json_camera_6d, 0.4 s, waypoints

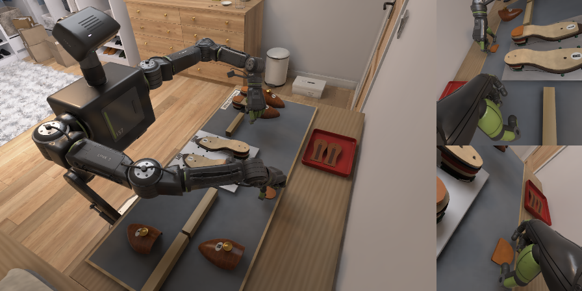R 182 161 907, 14 77 62, 64 -55 54, 32, tips 16 15 108, 15 79 109, 6 44 74, -10 40 66, -21 39 59. L 133 -117 1110, -7 67 74, -12 -74 66, 27, tips 16 -18 106, 16 -76 108, 6 -44 74, -9 -40 66, -22 -39 59. Base. Camera 775, -5 -72 -69
{"right": {"position": [0.182, 0.161, 0.907], "rotation": [-0.757, -0.320, 0.570, 0.638, -0.549, 0.540], "gripper": 0.032, "thumb": [0.016, 0.015, 0.108], "index": [0.015, 0.079, 0.109], "middle": [0.006, 0.044, 0.074], "ring": [-0.010, 0.040, 0.066], "little": [-0.021, 0.039, 0.059]}, "left": {"position": [0.133, -0.117, 1.110], "rotation": [-0.990, 0.040, -0.137, -0.121, -0.742, 0.660], "gripper": 0.027, "thumb": [0.016, -0.018, 0.106], "index": [0.016, -0.076, 0.108], "middle": [0.006, -0.044, 0.074], "ring": [-0.009, -0.040, 0.066], "little": [-0.022, -0.039, 0.059]}, "base": [0.000, 0.000, 0.000]}

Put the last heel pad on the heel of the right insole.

{"right": {"position": [0.179, 0.173, 0.917], "rotation": [-0.786, -0.283, 0.550, 0.600, -0.565, 0.566], "gripper": 0.033, "thumb": [0.015, 0.014, 0.108], "index": [0.015, 0.079, 0.109], "middle": [0.006, 0.044, 0.074], "ring": [-0.010, 0.040, 0.066], "little": [-0.022, 0.039, 0.059]}, "left": {"position": [0.134, -0.117, 1.110], "rotation": [-0.990, 0.040, -0.137, -0.121, -0.741, 0.660], "gripper": 0.026, "thumb": [0.016, -0.018, 0.106], "index": [0.016, -0.076, 0.108], "middle": [0.006, -0.044, 0.074], "ring": [-0.009, -0.040, 0.066], "little": [-0.022, -0.039, 0.059]}, "base": [0.000, 0.000, 0.000]}
